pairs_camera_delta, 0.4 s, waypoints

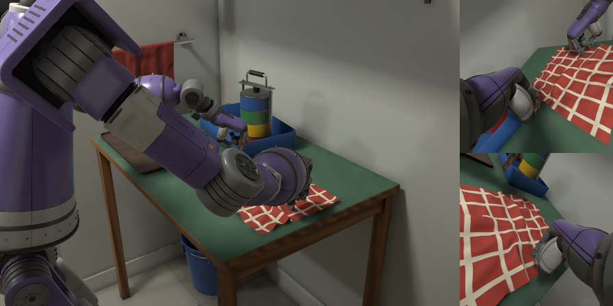R 170 145 1240, 5 86 50, 28 -50 82, 0, tips 21 44 80, 17 48 124, 6 43 74, -10 40 67. L 20 -1 1388, 11 90 43, -99 13 -1, 0, tips 21 -44 80, 18 -48 124, 6 -44 74, -10 -40 66. Base. Camera 1461, -2 -90 -43

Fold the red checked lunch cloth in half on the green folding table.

R: position x=+15 y=+10 z=-20 rotation rx=-0.1 ry=+0.1 rz=+0.0 thumb thumb_x=+0 thumb_y=-1 thumb_z=+0 index index_x=-1 index_y=+3 index_z=+1 middle middle_x=+0 middle_y=+0 middle_z=+0 ring ring_x=+0 ring_y=+0 ring_z=+0 | L: position x=+0 y=+0 z=-1 rotation rx=+0.1 ry=-0.1 rz=+0.0 thumb thumb_x=+0 thumb_y=+0 thumb_z=+0 index index_x=+0 index_y=+0 index_z=+0 middle middle_x=+0 middle_y=+0 middle_z=+0 ring ring_x=+0 ring_y=+0 ring_z=+0 | base forward=+0 left=+0 turn_left=+0.0
